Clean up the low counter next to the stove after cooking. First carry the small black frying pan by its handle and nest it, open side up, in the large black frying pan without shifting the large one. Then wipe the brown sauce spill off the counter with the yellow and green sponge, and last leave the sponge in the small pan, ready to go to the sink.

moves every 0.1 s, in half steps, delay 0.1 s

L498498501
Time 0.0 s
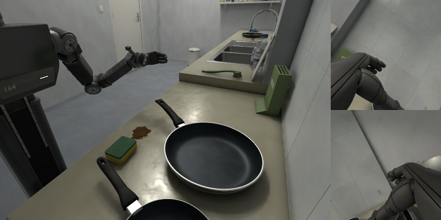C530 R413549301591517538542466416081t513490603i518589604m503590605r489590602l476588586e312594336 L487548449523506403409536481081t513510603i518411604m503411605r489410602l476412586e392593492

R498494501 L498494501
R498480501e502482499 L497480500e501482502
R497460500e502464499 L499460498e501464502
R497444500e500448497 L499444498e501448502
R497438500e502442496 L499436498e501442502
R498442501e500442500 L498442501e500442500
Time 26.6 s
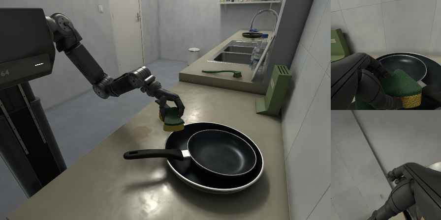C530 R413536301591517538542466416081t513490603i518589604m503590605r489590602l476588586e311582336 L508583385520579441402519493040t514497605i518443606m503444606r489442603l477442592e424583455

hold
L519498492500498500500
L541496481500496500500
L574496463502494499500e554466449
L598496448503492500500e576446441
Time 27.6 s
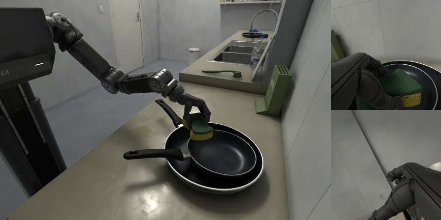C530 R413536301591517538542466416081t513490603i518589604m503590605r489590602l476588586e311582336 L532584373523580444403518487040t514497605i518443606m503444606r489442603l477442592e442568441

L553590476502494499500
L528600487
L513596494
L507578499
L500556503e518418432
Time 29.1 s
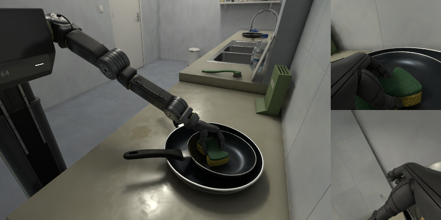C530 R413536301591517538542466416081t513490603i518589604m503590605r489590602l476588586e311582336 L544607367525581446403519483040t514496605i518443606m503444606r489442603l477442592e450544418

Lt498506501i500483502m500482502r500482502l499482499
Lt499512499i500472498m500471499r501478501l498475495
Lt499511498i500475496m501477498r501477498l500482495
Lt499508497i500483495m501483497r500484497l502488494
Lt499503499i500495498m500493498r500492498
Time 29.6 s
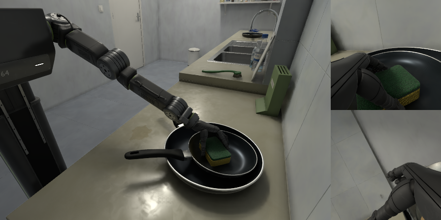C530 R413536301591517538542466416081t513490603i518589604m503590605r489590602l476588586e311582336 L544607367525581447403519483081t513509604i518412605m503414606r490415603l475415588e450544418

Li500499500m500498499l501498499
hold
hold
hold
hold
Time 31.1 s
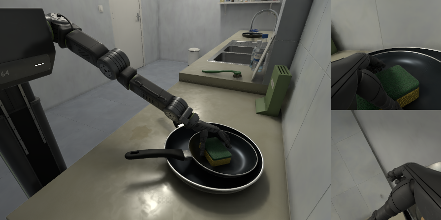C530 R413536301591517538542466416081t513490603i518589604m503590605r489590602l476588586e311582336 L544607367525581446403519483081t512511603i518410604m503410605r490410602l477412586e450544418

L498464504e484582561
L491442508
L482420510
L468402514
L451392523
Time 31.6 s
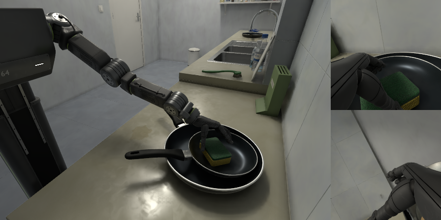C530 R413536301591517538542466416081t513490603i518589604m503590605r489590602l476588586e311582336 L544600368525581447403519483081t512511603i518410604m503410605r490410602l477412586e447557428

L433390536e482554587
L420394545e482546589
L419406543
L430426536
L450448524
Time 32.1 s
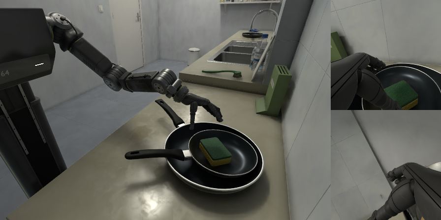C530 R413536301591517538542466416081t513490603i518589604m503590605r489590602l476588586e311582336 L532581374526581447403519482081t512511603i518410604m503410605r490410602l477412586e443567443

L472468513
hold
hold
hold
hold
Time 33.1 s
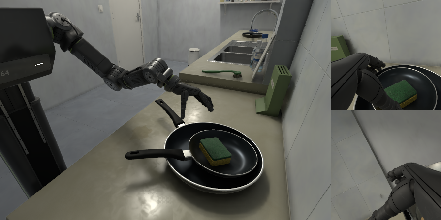C530 R413536301591517538542466416081t513490603i518589604m503590605r489590602l476588586e311582336 L526574377525581447403519483081t512511603i518410604m503410605r490410602l477412586e442569448

hold
hold
hold
hold
hold
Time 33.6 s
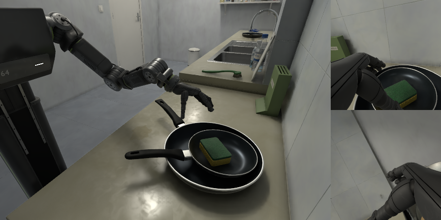C530 R413536301591517538542466416081t513490603i518589604m503590605r489590602l476588586e311582336 L526574377525581446403519483081t512511603i518410604m503410605r490410602l477412586e442569448

hold
hold
hold
hold
hold
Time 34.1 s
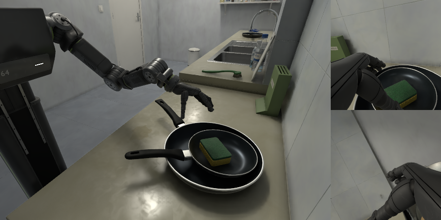C530 R413536301591517538542466416081t513490603i518589604m503590605r489590602l476588586e311582336 L526574377525581446403519483081t512511603i518410604m503410605r490410602l477412586e442569448

done
